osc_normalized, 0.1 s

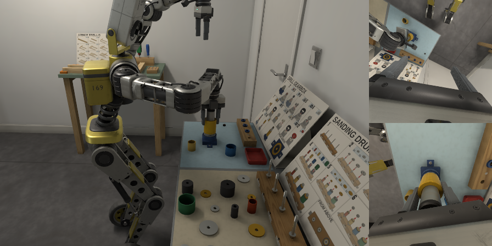R 403 -214 102, 0 0 -100, 100 -4 0, 54. L 401 -47 452, 0 0 -100, 0 100 0, 110. Base. Camera 38 -1248 613, 21 88 -43, 97 -23 0

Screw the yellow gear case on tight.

[0.000, 0.000, 0.000, 0.000, 0.000, 0.000, -0.25, 0.000, 0.000, 0.000, 0.000, 0.000, 0.000, -1.00, 0.000, 0.000, 0.000]
